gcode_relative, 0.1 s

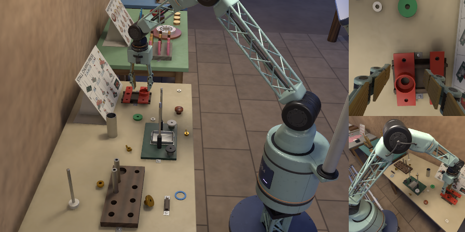R 629 -637 120, -4 -6 -100, 90 -44 -1, 75. Base. Camera 932 1166 1185, -22 -79 -57, -97 24 4

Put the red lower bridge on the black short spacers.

G91 G1 X-5.4 Y-11.1 Z-0.8 A0.9 B-0.4 C2.3 S74.7
